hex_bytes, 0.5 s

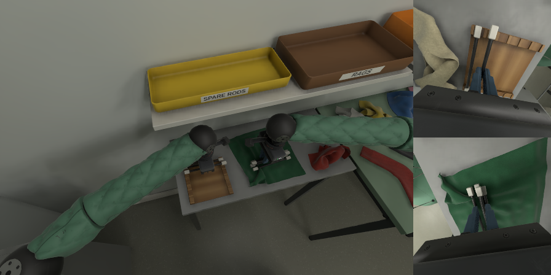R 209 700 333, -2 100 -1, -30 0 95, 16. L -26 702 298, 0 100 0, 25 0 -97, 7. Base. Camera 748, -2 85 52, 100 3 0

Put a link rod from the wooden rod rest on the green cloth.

5D679B7A27F684C81BCDD96E8197A37ED7F07E3F46800800800
